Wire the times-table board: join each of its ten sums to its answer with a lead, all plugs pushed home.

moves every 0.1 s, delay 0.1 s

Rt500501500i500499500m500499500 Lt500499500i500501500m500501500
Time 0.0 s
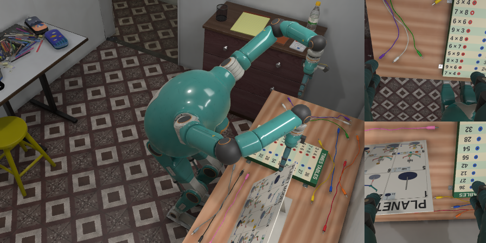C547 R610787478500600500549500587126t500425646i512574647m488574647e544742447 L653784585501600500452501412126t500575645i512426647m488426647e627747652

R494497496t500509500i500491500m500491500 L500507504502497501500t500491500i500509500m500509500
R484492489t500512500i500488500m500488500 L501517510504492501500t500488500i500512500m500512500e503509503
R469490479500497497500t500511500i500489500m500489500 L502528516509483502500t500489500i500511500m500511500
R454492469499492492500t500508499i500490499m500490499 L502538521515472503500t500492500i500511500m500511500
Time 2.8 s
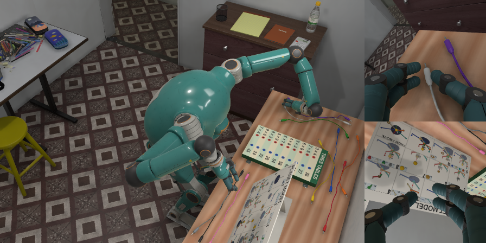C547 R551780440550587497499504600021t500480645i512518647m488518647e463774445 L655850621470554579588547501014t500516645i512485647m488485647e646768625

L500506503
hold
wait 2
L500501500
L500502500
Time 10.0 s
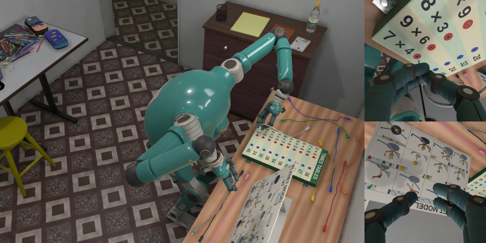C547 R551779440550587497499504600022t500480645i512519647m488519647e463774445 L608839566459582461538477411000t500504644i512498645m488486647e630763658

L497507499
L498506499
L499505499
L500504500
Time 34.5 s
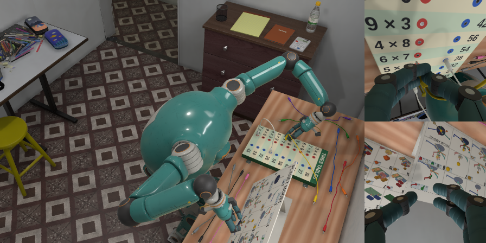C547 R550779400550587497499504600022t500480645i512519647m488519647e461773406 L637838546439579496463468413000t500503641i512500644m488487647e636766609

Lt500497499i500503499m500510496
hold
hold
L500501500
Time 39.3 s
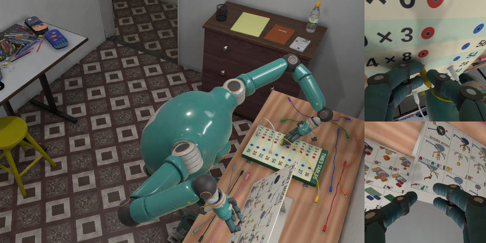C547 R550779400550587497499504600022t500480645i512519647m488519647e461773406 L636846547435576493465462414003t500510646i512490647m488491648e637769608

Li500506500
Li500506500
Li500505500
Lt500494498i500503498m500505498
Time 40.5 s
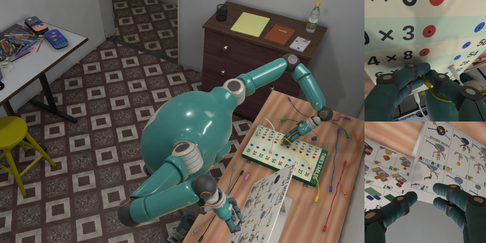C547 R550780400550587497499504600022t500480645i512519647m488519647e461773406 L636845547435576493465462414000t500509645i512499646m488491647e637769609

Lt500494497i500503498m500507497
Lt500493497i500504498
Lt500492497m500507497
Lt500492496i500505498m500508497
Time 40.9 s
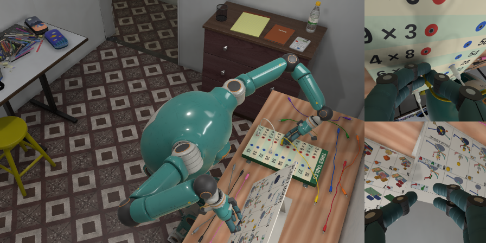C547 R550780400550587497499504600022t500480645i512519647m488519647e461773406 L636845548435576493465462414000t500508645i512499645m488492647e636769609

Lt500491496
L499500499t500490495i500506497m500509496
L500501498t500489495i500506497
L500505498t500489495i500507497m500510496
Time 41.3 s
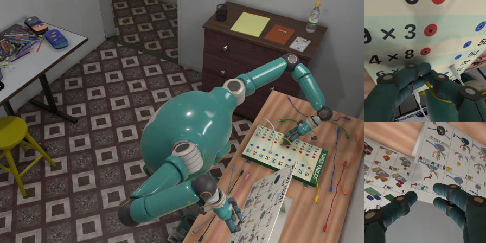C547 R550779400550587497499504600022t500480645i512519647m488519647e461773406 L636845548435576493465462414000t500508645i512500645m488493647e636769609

L500509499t500488494i500507496m500510495
L500512500i500508496m500509496
L499515500t500488494
L498515499t500487493i500508496m500508497
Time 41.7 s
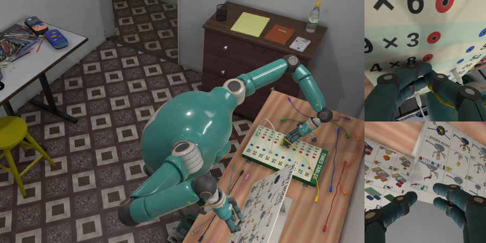C547 R550779400550587497499504600022t500480645i512519647m488519647e461773406 L636848548435575493465462414000t500507644i512502644m488497644e637770608

L498516499t500486493m500508497
Lt500485492i500506498m500509497
Lt500484492
L497513498t500483491i500504499m500509496
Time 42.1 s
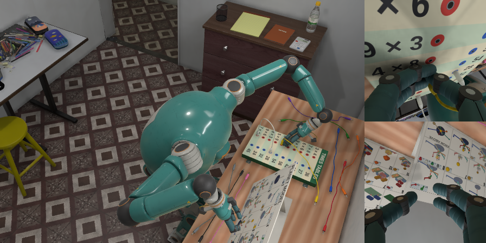C547 R549780401550587497499504600022t500480645i512519647m488519647e461773406 L636849548435575493465462414000t500508645i512507641m488498644e637771608

Lt500482491i500504499m500510496
L497512498
L499506499t500489494i500497502m500504498
L500501500500500500500t500502499i500484505m500492501
L500497500t500511501i500478505m500484502
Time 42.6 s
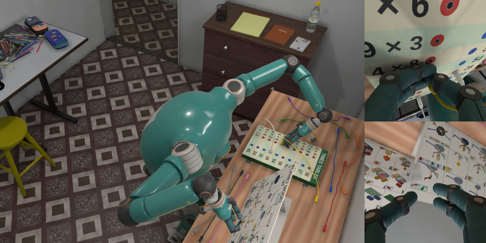C547 R549780400550587497499504600022t500480645i512519647m488519647e461773406 L636849548435576493465462415000t500507644i512506641m488497644e637771608

L500495501t500513502i500481505m500483503
L502492501i500481504m500488502
L505490501i500482504m500495501
L508487500i500488502
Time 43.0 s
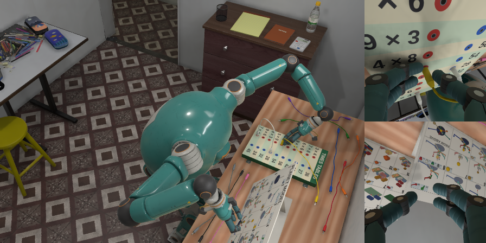C547 R550779400550587497499504600022t500480645i512519647m488519647e461773406 L637846548435576492465461415019t500519646i512486646m488481647e637770609

L510486499i500496501
L508490500i500501500e501495496
L504495500
L502498500
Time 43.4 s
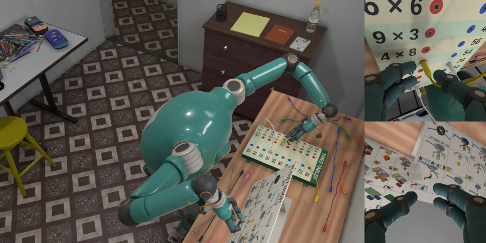C547 R550779400550587497499504600022t500480645i512519647m488519647e461773406 L641841548435576492465462414023t500520646i512480647m488481647e637768608

hold
L500500500
hold
L499501499501500499500
L494503498507501495500
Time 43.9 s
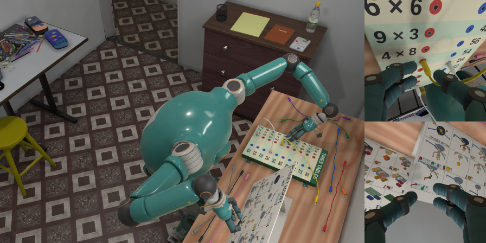C547 R550779400550587497499504600022t500480645i512519647m488519647e461773406 L641841548435576493465462414023t500520646i512480647m488481647e637768608

L488506496513501490500
L486507495510501492500
L488508496504500497500
L492506498
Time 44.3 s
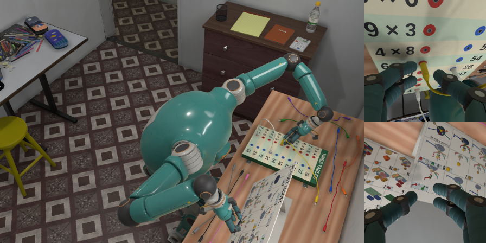C547 R550780400550587497499504600022t500480645i512519647m488519647e461773406 L636843547443582504461477411023t500520646i512480647m488481647e637766606

L496503499t500494500i500505500m500505500
Li500506500
L499500500t500494500i500506500m500506500
Lt500494500i500506500m500506500
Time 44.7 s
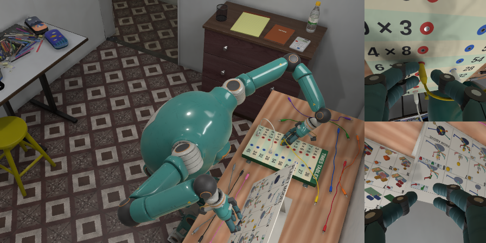C547 R550779400550587497499504600022t500480645i512519647m488519647e461773406 L635844546443582504461478411014t500516646i512485647m488485647e637767606

Lt500494500i500506500m500506500
Lt500494499i500506499m500500499
Lt500494499i500506499m500499499
Lt500499499i500506499
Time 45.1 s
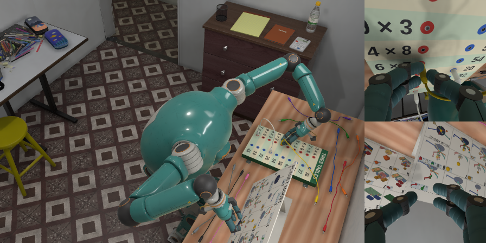C547 R550779400550587497499504600022t500480645i512519647m488519647e461773406 L635844546443582504461477411004t500510646i512491647m488486647e637767606

Li500505500
Li500504501
Li500504500
Lt500496499i500503499m500504499
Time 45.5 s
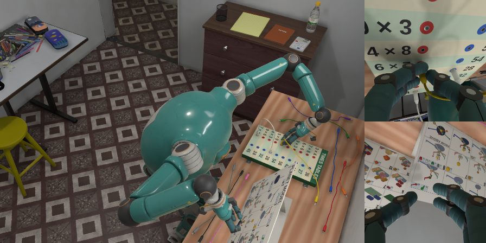C547 R550779400550587497499504600022t500480645i512519647m488519647e461773406 L635844546443582504461477411002t500509645i512496647m488485647e637767606

Lt500487494i500509495m500511496
Lt500479488i500514491m500518492
Lt500477487i500516491m500519492
Lt500482490i500513493m500517493
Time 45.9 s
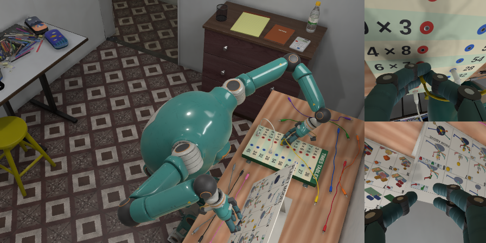C547 R550779400550587497499504600022t500480645i512519647m488519647e461773406 L635844546443582504461477411000t500505644i512500645m488487646e637767606

Lt500489494i500508496m500512495
Lt500495498i500503499m500507498
Lt500498500i500501500m500504499
Li500501500
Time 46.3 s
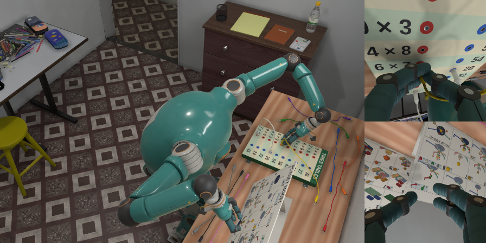C547 R550779400550587497499504600022t500480645i512519647m488519647e461773406 L635844546443582504461477411000t500505644i512499645m488487647e637767606

hold
hold
L502499500
L503499500
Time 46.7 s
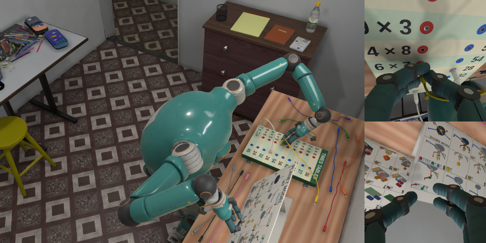C547 R550780400550587497499504600022t500480645i512519647m488519647e461773406 L635844546443582504461477411000t500506645i512499646m488486647e637767606

L503499500m500505498
L504499500i500503499m500505498
hold
Lt500496498
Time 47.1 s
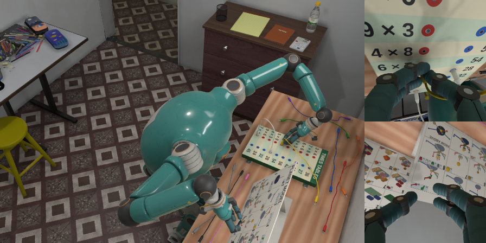C547 R550779400550587497499504600022t500480645i512519647m488519647e461773406 L636844546443582504461477411000t500505645i512498646m488490646e637767606

Lt500496498i500504498m500503499
Lt500495498i500505498m500503499
Lt500494497m500504499
L499500500t500497499i500503499m500501500
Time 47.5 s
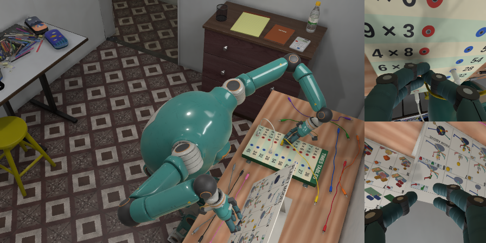C547 R550779400550587497499504600022t500480645i512519647m488519647e461773406 L636844546443582504461477411000t500504644i512498646m488491645e637767606

L498501500i500504498
L499505500
L500509500m500501500
L500512499
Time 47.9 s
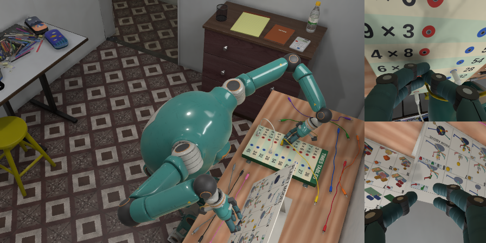C547 R550779400550587497499504600022t500480645i512519647m488519647e461773406 L636845546443582504461477411000t500504645i512498646m488492644e637767606

L499514499
L498513499
L498513499
Li500502500
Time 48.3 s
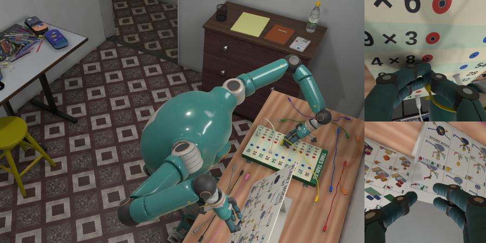C547 R549779401550587497499504600022t500480645i512519647m488519647e461773406 L636848547443582504461477411000t500505645i512500644m488494643e638768605

hold
hold
L499505499500500500500t500498499i500499501m500497502e501499497
L500500500t500505500i500492503m500493503e499496500
L500499500t500512501i500485502m500489503
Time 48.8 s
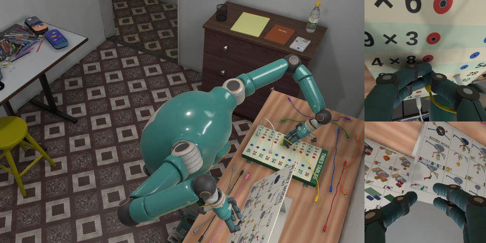C547 R549780400550587497499504600022t500480645i512519647m488519647e461773406 L636848547443582504461477411000t500505645i512500644m488494643e638768605

Lt500514501i500482502m500488503
L500500501i500483502m500492501
L502499500i500484502
L506497500i500485502
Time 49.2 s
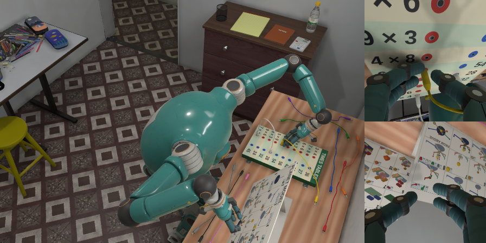C547 R550779400550587497499504600022t500480645i512519647m488519647e461773406 L636847547443582504461477411015t500518646i512490644m488483647e638767605

L511492500499501500500i500486502
L526477499495503499500i500490502
L540464494490507497500i500500501
L537466484481513493500i500505500
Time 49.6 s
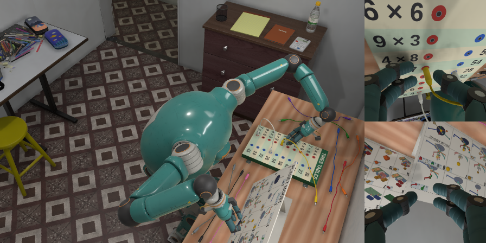C547 R550779400550587497499504600022t500480645i512519647m488519647e461773406 L642842546444583502459474412025t500520646i512475647m488481647e638766605

L525476472474518490500i500507500
L515487464470521487500e500498499
L508495458470523485500
L505498457470523483500
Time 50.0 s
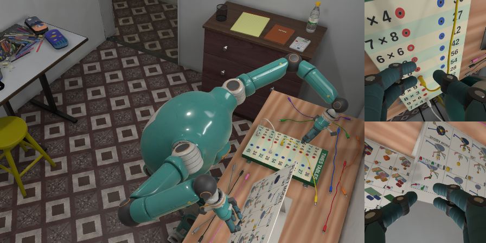C547 R550780400550587497499504600022t500480645i512519647m488519647e461773406 L655831535454587484435454439022t500520646i512480647m488481647e638765603

L505500459471523481500
L505501460472523478500
L504501459473523477500
L504502459474522475500e502507499
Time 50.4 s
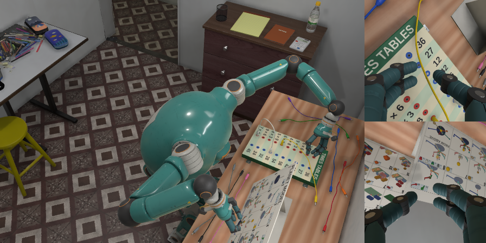C547 R550779400550587497499504600022t500480645i512519647m488519647e461773406 L657830515468586460409461488022t500520646i512481647m488481647e639768603

L505504458475521473500
L505506457477520472500
L505511456479519471500
L505523458480517471500
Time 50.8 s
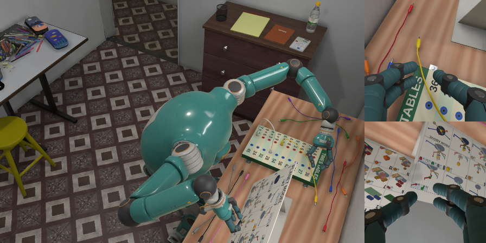C547 R550779400550587497499504600022t500480645i512519647m488519647e461773406 L659832496483576437404502528022t500520646i512481647m488481647e641773601

L503534464483514473500
L501533477490508483500e505524488
L499525488496503494500e503514491
L499514495
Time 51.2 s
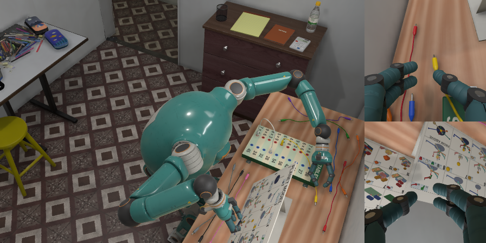C547 R550779400550587497499504600022t500480645i512519647m488519647e461773406 L661843480494563423420543541022t500520646i512481647m488481647e644784595

hold
hold
hold
L496506494500496500500t500497500i500504500m500504500
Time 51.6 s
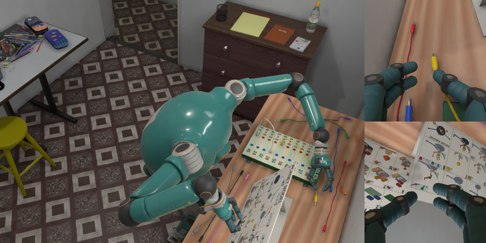C547 R550779400550587497499504600022t500480645i512519647m488519647e461773406 L661846479494562422420544541022t500520646i512481647m488481647e644786593

L491511488500492500500t500495498i500504498m500503499
L491510488500492500500t500497500i500503500m500503500
L494508492500494500500t500495499i500505499m500503499e502478482
L495508494500495500500t500501500i500499500m500499500e502488485
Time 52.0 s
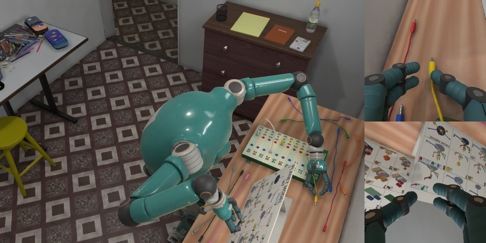C547 R550780400550587497499504600022t500480645i512519647m488519647e461773406 L658850475501562422417544534015t500516645i512484646m488484646e645780588

L495509495t500501500i500499500m500500501e502504492
Re501502499 L496511497501497501500t500497501i500504501m500503501e502515499
L499509498t500497501i500504501e500514503
L501507499t500496501i500505500m500506500e500509501
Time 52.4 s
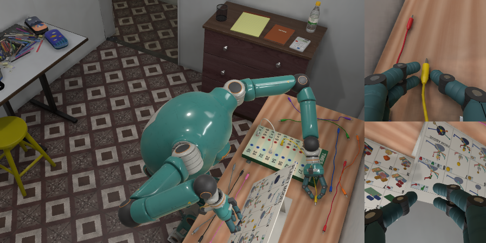C547 R550779400550587497499504600022t500480645i512519647m488519647e461774406 L656854473505563422415544530012t500514645i512486647m488485647e646781584

L500509500t500495500i500506500m500506500e501507498
L501509501t500501500i500506499m500501499e500506501
L502508501i500506500e500505500
L503508501t500498499i500503498m500508497e500504500
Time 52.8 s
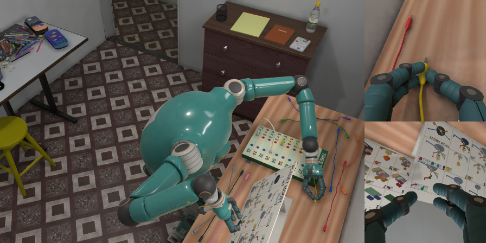C547 R549779400550586497499504600022t500480645i512519647m488519647e461773406 L655855472505562422415544529003t500509644i512493647m488486648e646783584

Lt500492497i500506497m500512496e500505500
Lt500487495i500510495m500518494e500503500
Lt500487494i500510495m500518493e500502500
Le500501500
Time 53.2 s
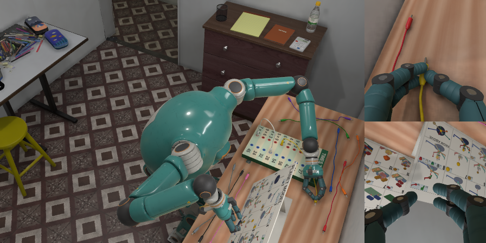C547 R549780400550587497499504600022t500480645i512519647m488519647e461773406 L655856472505562421415544529000t500507643i512495645m488487648e646784584

Lm500517493e501501497
L502507502501499500500
hold
hold
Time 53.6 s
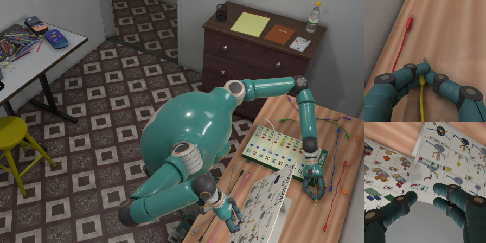C547 R549779400550587497499504600022t500480645i512519647m488519647e461774406 L655856472506561421415545529000t500506643i512499644m488487647e646785585

L501493501502499501500t500485493i500507496m500520491e500486495
L500480500504499502500t500482491i500510495m500522490e499470494
L499471499508498504500t500482490i500510494m500523489
Re500500500 L498473502514497506500t500487494i500506497m500519492e497463487
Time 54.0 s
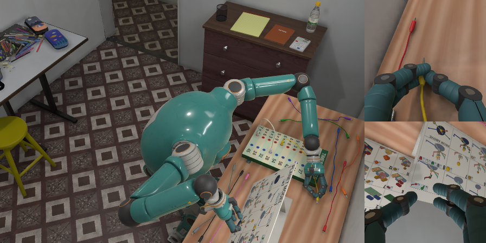C547 R550779400550587497499504600022t500480645i512519647m488519647e461773406 L656850473505565424414542530000t500506644i512500643m488487648e646779584

L496470506522495510500t500490495i500503498m500517493
L493467512531492514500t500493497i500501499m500515494
L488471520538490515500t500492496i500502499
L484480527541488513500t500489495i500504498m500517493
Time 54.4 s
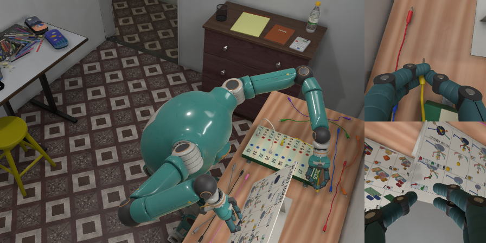C547 R550779400550587497499504600022t500480645i512519647m488519647e461773406 L654838478499589454406516531000t500507644i512499644m488487648e644763577

L484489531543487511500t500487493i500506497m500519492
L485495533543486509500t500484492i500508496m500520491e489487448
L484500535544486506500t500482490i500510495m500522490
L483501536544487503500t500481489i500510494m500523489
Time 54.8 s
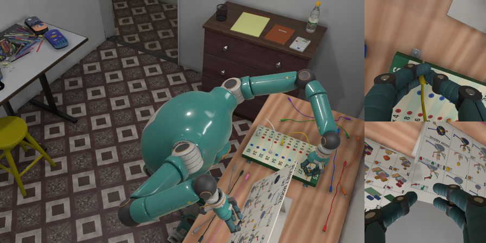C547 R550779400550587497499504600022t500480645i512519647m488519647e461773406 L647833493488598514402486512000t500506644i512500643m488487648e640754558

L482506541540488501500
L482511547534491500500m500524489
L486514542522495500500t500484491i500508496m500522490e501507496
L492514529509498500500t500486493i500506497m500520491e503503504
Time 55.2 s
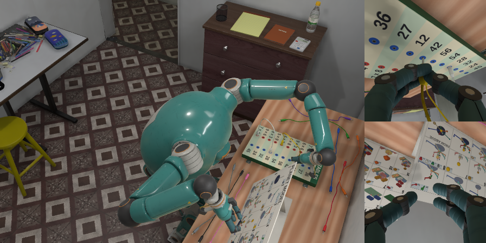C547 R550780400550587497499504600022t500480645i512519647m488519647e461773406 L639836513481577561402485488000t500506644i512501643m488487648e637757544

L497510515t500485492m500521491
Lt500491496i500502499m500516494
Lt500493497i500501500m500514495
L500500500
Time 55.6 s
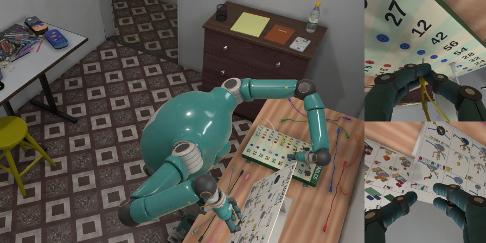C547 R550779400550587497499504600022t500480645i512519647m488519647e461773406 L637839518481575564402486486000t500507644i512500643m488487648e638758546

Li500501500
Li500501499
L500501500500500498500
L499503499498500493500
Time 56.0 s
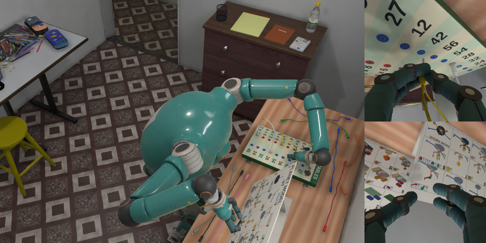C547 R550779400550587497499504600022t500480645i512519647m488519647e461773406 L637839519481575564402486486000t500507644i512499644m488487648e638758546

L498505499497500490500
L498505500498500493500
L499505502499500497500
L499506504
